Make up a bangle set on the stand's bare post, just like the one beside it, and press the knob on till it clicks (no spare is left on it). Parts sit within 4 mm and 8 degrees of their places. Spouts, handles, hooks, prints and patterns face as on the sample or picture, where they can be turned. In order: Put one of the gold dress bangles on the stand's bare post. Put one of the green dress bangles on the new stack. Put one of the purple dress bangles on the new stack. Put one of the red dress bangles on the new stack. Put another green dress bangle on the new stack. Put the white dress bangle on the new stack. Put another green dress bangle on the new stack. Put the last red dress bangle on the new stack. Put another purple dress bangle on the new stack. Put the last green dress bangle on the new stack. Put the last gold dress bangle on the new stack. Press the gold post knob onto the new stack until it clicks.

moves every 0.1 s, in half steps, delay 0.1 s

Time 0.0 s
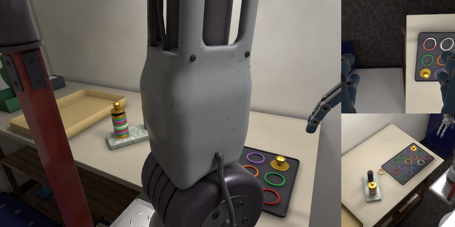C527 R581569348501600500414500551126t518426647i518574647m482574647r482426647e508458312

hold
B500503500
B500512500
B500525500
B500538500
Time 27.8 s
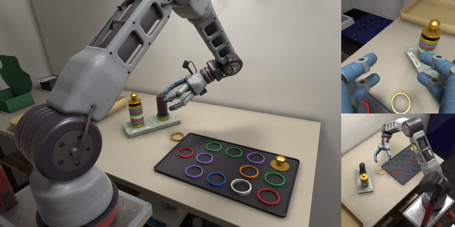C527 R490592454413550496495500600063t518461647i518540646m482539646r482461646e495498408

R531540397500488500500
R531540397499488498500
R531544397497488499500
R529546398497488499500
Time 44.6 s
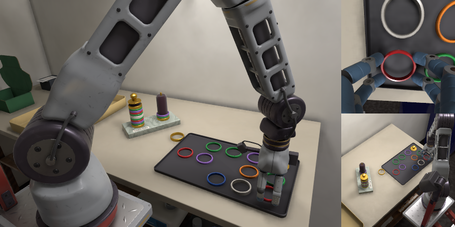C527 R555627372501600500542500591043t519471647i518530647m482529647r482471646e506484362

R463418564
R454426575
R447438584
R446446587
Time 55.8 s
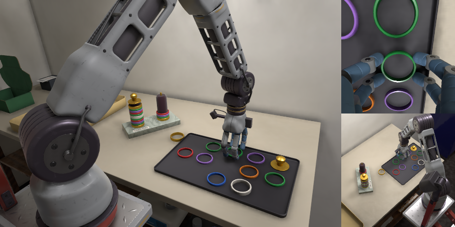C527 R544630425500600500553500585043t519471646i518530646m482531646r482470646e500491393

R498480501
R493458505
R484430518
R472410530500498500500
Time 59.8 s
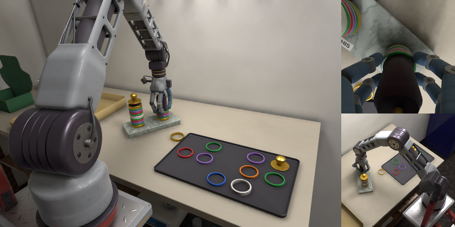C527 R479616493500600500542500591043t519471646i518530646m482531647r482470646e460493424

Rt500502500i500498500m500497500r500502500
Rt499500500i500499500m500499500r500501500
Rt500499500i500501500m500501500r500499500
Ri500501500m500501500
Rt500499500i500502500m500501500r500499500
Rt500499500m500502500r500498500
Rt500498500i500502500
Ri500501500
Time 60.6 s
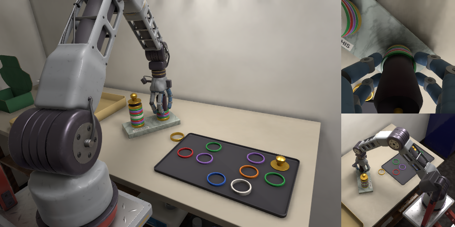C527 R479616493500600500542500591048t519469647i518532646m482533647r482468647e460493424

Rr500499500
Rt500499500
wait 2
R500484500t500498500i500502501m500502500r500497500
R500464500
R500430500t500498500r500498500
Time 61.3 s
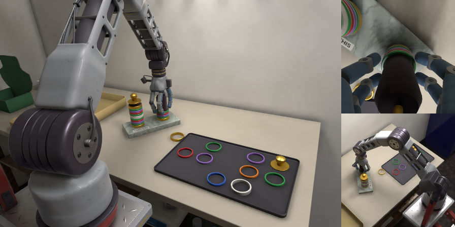C527 R479615493500600500542500591052t519466646i518534647m482534647r482466647e460493423

R500406500i500501500
R503388497
R509394485
R526426454
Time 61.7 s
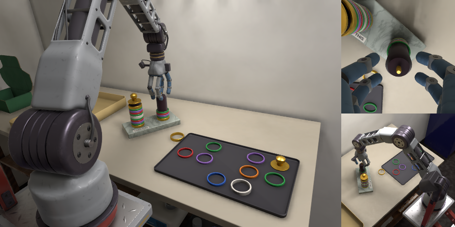C527 R480593492500600500541500591054t519465646i518535647m482535647r482465647e457483414

R542466421
R553496401
R555508395
R555516397
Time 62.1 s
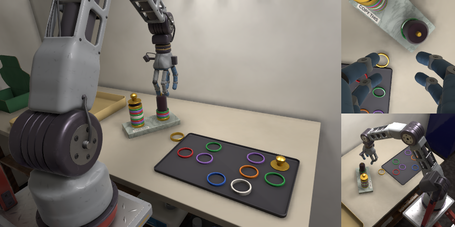C527 R489590474500600500541500591054t519465646i518535647m482535647r482465647e460475401

R554520398
R554522400
R554524398
R554526398
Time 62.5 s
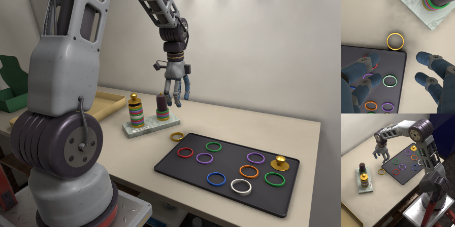C527 R499593457500600500541500591054t519465646i518535647m482535647r482465647e463472394

R553526401500500500500
R553528401
R553528401
R553530401
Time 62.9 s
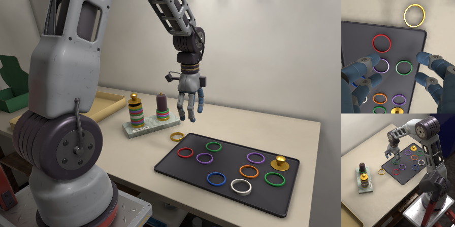C527 R511600434500600501542499591054t519465646i518535647m482535647r482465647e469469384

R553530401
R553532401
R553534401
R552536403
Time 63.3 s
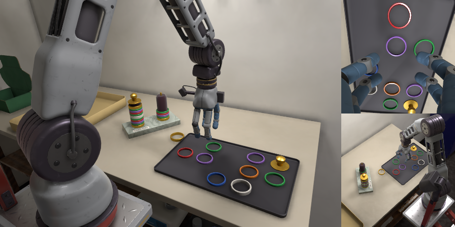C527 R522606414500600501541500591054t519465646i518535647m482535647r482465647e476470378

R552536403
R552538403
R550540404
R546540410
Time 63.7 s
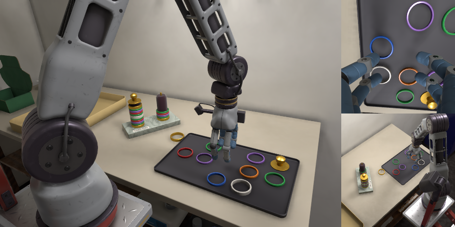C527 R531613397500600500541500591054t519465646i518535647m482535647r482465647e483471373

R543538422
R530530443
R520522465
R508512483
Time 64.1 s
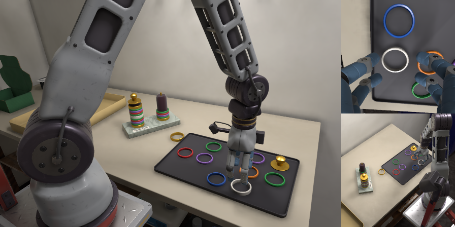C527 R539620383500600500541500591054t519465646i518535647m482535647r482465647e493475367

hold
hold
hold
R498506501
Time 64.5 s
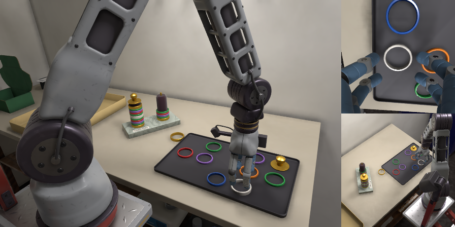C527 R539621382500600500541500591054t519465646i518535647m482535647r482465647e495476367

R498516501
R500530500
R500538500
R500538500
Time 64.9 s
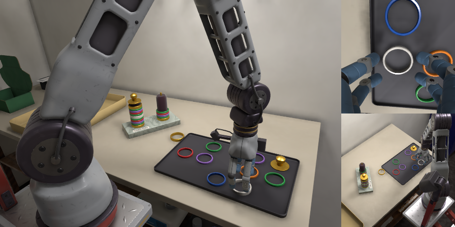C527 R539626382500600500541500591054t519465646i518535647m482535647r482465647e499479368

R498530501
R500520500
R500514500
hold
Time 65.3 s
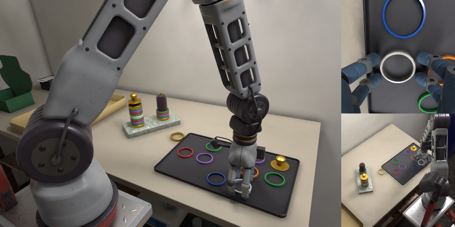C527 R539630382500600500541500591054t519465646i518535647m482535646r482465647e502482369

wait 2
Rt500503500i500497500m500497500r500503500
Rt500505500i500495500m500495500r500505500
hold
Rt500505500i500495500m500495500r500505500
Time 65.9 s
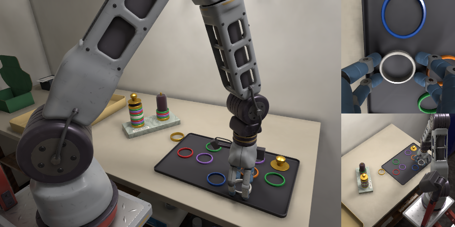C527 R539630382501600500541500591049t519468647i518533646m482533646r482467647e502482369

Rt500504500i500495500m500495500r500505500
Rt500502500
Rt500503499i500495499m500495499r500504499
hold
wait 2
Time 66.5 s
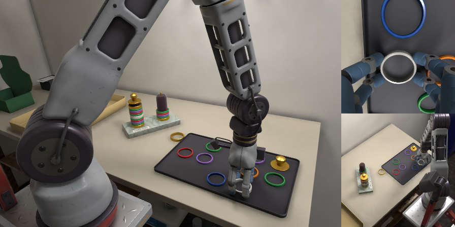C527 R539630382501600500541500591043t519471646i518530646m482530646r482471646e502482369

R499500498
R497494499
R498478501
R497458508
R488434523
R479420542
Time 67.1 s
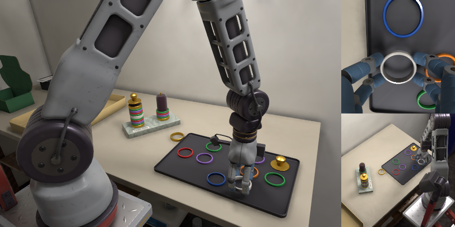C527 R539627382500600500542500591043t519471646i518530646m482530646r482471646e499480368

R469416559
R464424572
R456434580
R454444585
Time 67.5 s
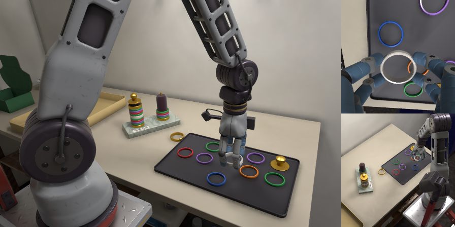C527 R533611393501600500542500591043t519471646i518530646m482530646r482471646e484471370

R452450591
R453456593
R451460593
R449466594
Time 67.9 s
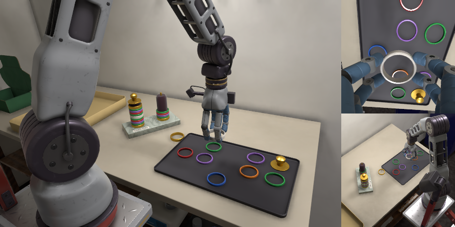C527 R524600411501600500542500591043t519471646i518530646m482530646r482471646e473467373

R449468599
R449472599
R448476597
R448478597
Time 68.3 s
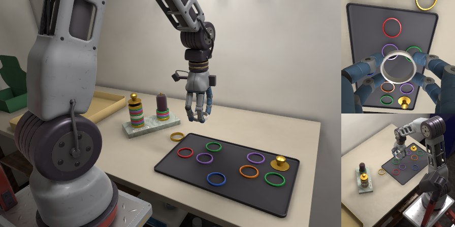C527 R513594430501600500542500591043t519471646i518530646m482530646r482471646e467467379

R449480599
R447484599
R447486599
R448488601
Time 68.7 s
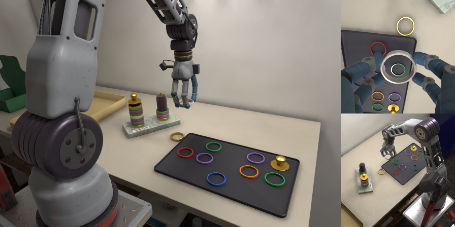C527 R503589449500600500542500591043t519471646i518530646m482530646r482471646e463469387

R448490601
R447494599
R447496599
R447498599
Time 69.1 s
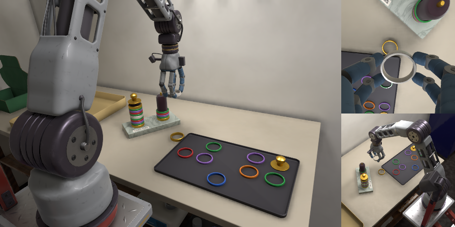C527 R491587472500600500542500591043t519471646i518530646m482530646r482471646e459474400

R451500593
R457502582
R469502559
R479502537
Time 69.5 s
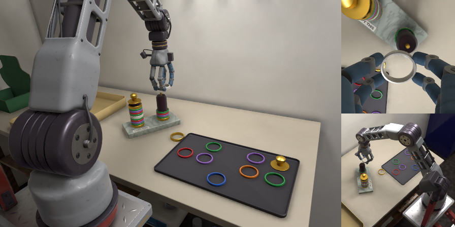C527 R481587489500600500542500591043t519471646i518530646m482530646r482471646e457481411

R490500517
R497502508
hold
hold
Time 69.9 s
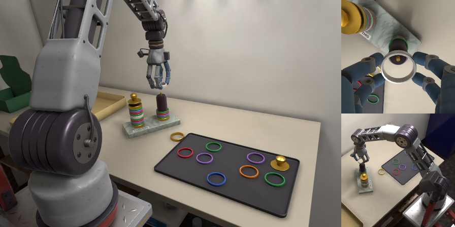C527 R479587493500600500542500591043t519471646i518530646m482530646r482471646e456482412

hold
R501506497
R499514498
R499528498
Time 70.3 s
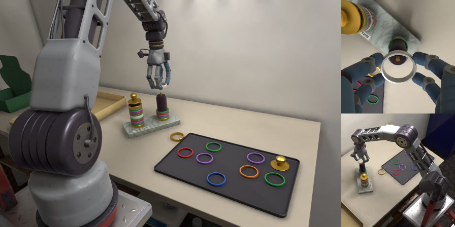C527 R479589493500600500542500591043t519471646i518530646m482530646r482471646e457482412

R499542498
R499558498
R500570500
R500574500
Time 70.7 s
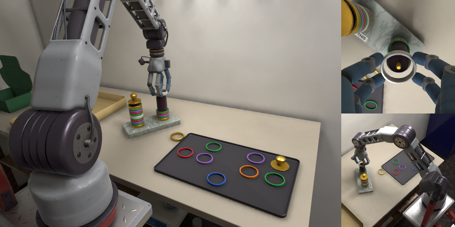C527 R479599493500600500542500591043t519471646i518530646m482530646r482471646e458486416

R500570500
R500558500
R500548500
R500532500
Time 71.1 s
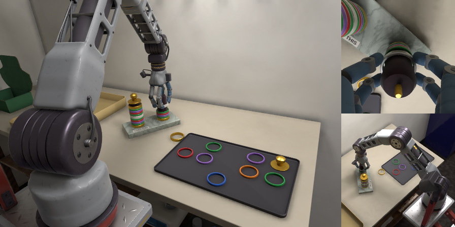C527 R479611493500600500542500591043t519471646i518530646m482530646r482471646e459491421

R500522500
hold
hold
hold
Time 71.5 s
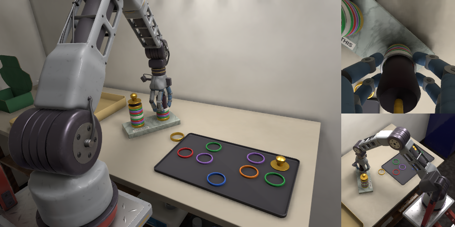C527 R479614493500600500542500591043t519471646i518530646m482530646r482471646e459492422

hold
Rt500502500i500498500m500497500r500502500
Rt500501500i500499500m500499500r500501500
Rt500499500i500501500m500501500r500499500
hold
Rt500499500i500501500m500501500r500499500
Rt500499500i500501500m500501500r500499500
Rt500498500i500502500m500502500r500498500
hold
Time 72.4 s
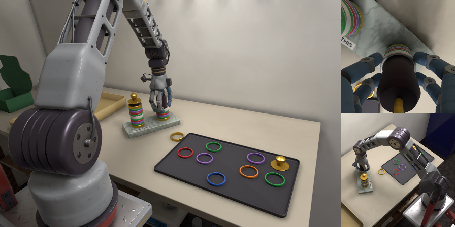C527 R479614493500600500541500591047t519469646i518532646m482532646r482469646e459492422

Rt500498500m500501500
Rr500499500
Rr500499500
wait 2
R500484500t500498500i500503500m500502500r500497500
R500462500
R500426500t500498500i500502500m500502500
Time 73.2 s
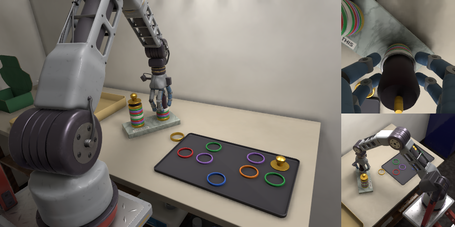C527 R479611493500600500541500591053t519466646i518534646m482534646r482466646e459490421

R503406497
R516400482
R533418461
R553452436
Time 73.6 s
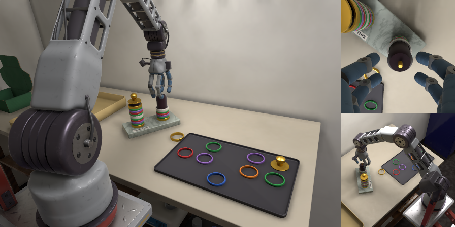C527 R481595491500600501542499591054t519465646i518535646m482535646r482465646e458484415

R567484418
R575506408
R575512406
R575516406
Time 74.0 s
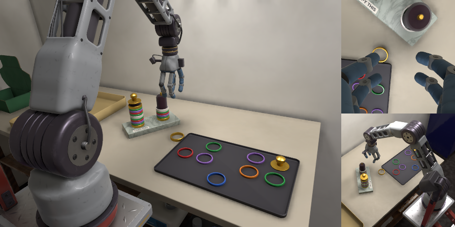C527 R496592472500600501541500591054t519465646i518535646m482535646r482465646e463476401

R575518408
R575520408
R574522411
R574524409
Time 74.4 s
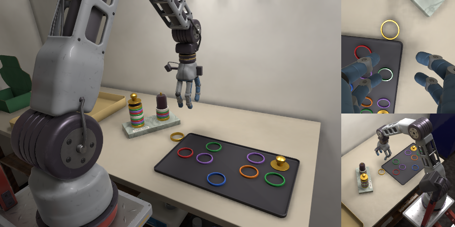C527 R511596454500600501541499591054t519465646i518535646m482535646r482465646e470474393

R574526409
R574526409
R574526409
R574528409
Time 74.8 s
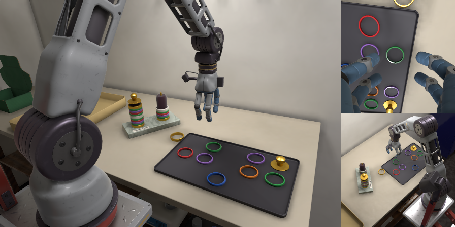C527 R525600438500600501541500591054t519465646i518535646m482535646r482465646e476474388

R574528411
R574530411
R572530410
R572532410
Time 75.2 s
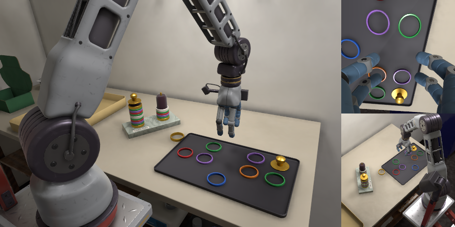C527 R540606420500600500541500591054t519465646i518535646m482535646r482465646e485475382

R573532412
R573534412
R572536414
R567538418
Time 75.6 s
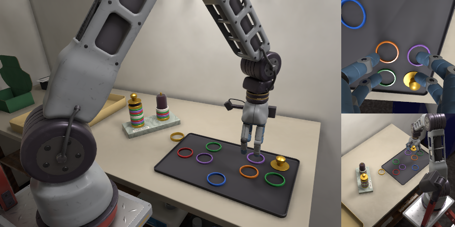C527 R554613402500600500541500591054t519465646i518535646m482535646r482465646e496479376

R560538428
R544530446
R529522466
R513510485
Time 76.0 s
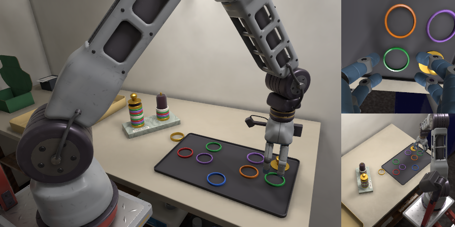C527 R565619389500600500541500591054t519465646i518535646m482535646r482465646e506485370

hold
hold
hold
R497508499
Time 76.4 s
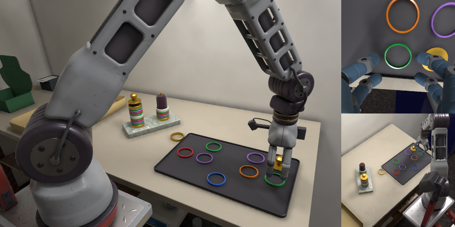C527 R566620388500600500541500591054t519465646i518535646m482535646r482465646e507486369

R497516499
R497530499
R497538499
R497540499
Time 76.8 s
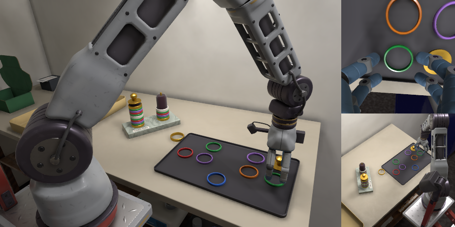C527 R566624388500600500541500591054t519465646i518535646m482535646r482465646e509488370

R500532500
R500522500
R500514500
R500506500
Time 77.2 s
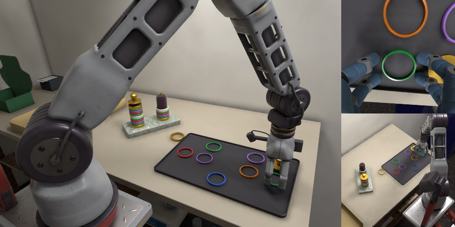C527 R566630388500600500541500591054t519465646i518535646m482535646r482465646e512492371

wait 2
Rt500503500i500497500m500497500r500503500
Rt500505500i500495500m500496500r500505500
hold
Rt500505500i500496500m500496500r500505500
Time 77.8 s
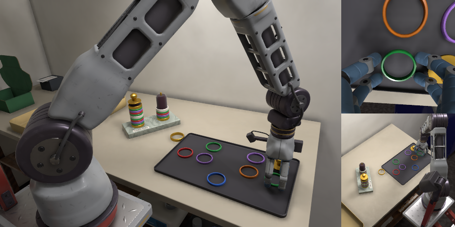C527 R566630388501600500541500591047t519469646i518532646m482532646r482467646e512492371

Ri500496500m500496500r500504500
Ri500496500m500496500r500504500
hold
Rt500503499i500496499m500496499r500503499
Rt500505499i500495499m500495499r500504499
